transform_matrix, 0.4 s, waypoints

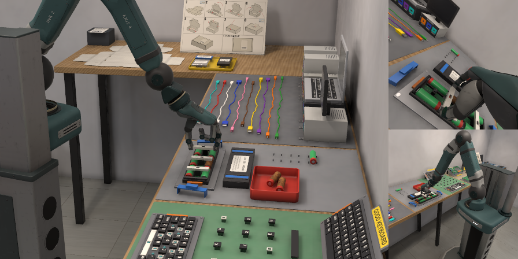R 209 -444 53, 6 0 -100, 21 -98 1, 35, tips 15 12 124, 16 79 125, 6 44 67. Base. Camera -1256 -999 681, 87 35 -35, 37 -93 0
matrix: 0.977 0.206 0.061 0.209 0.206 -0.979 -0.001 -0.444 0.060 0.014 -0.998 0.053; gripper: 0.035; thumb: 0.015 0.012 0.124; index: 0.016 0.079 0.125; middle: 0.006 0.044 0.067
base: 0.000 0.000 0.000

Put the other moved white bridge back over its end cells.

matrix: 0.971 0.218 0.100 0.244 0.218 -0.976 0.016 -0.435 0.102 0.006 -0.995 0.048; gripper: 0.020; thumb: 0.016 0.028 0.122; index: 0.017 0.063 0.123; middle: 0.006 0.044 0.064
